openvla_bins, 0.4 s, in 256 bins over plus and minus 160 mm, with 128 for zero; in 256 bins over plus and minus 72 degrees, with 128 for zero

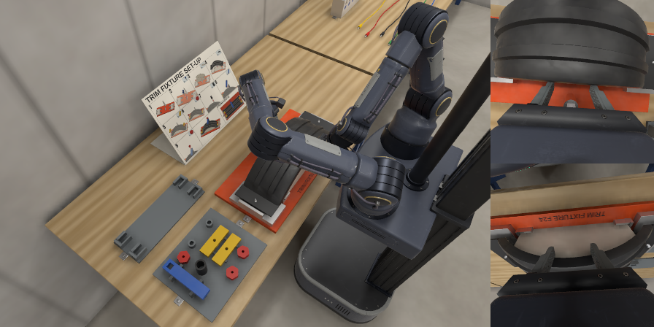R 238 -22 1172, -33 34 88, -58 66 -48, 70. L 99 -101 1229, 35 73 58, -58 66 -48, 70. Base. Camera 1046, -1 -60 -80

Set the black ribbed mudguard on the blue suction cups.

129 130 129 128 128 128 162 126 128 130 128 128 128 162 128 128 128
